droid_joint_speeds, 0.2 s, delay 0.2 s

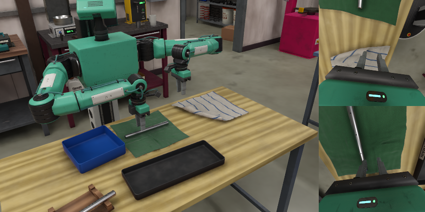R joints 87 25 -85 108 89 -94 -7, 513 -35 70, 0 0 -100, 100 -1 0, 31. L joints 91 63 -79 133 98 -98 -21, 418 259 124, 2 0 -100, -100 3 -2, 32. Torso joints 506. Base. Camera 1462 -489 736, -76 44 -48, 53 85 -4

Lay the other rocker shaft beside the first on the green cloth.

[0.06, 0.31, 0.04, -0.24, 0.03, -0.05, -0.67, 0.68, 0.02, 0.00, 0.01, -0.01, 0.02, -0.02, 0.00, 0.71, -0.011, 0.000, 0.000, 0.00]
